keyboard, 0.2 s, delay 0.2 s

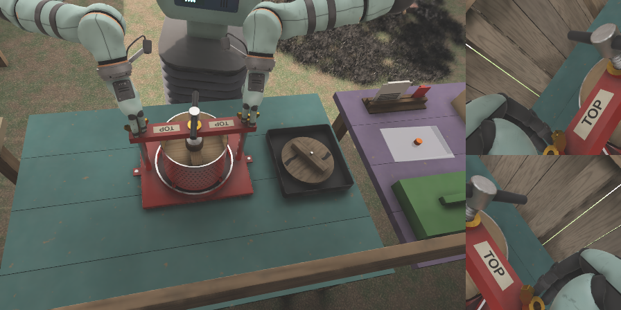R -154 559 406, 0 100 -1, 39 -1 -92, 18, tips 13 24 104, 18 53 105, 3 55 105. L 89 558 449, 0 100 0, 2 0 100, 16, tips 15 -22 105, 18 -49 105, 3 -53 105. Base. Camera 775, 9 85 52, 99 -10 0

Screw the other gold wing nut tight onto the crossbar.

R> d14 s8 z34 thumb -1 -3 0 index 0 3 0 middle 0 4 0 L> d10 r1 s14 z41 thumb 0 3 1 index 0 -2 0 middle 0 -6 0
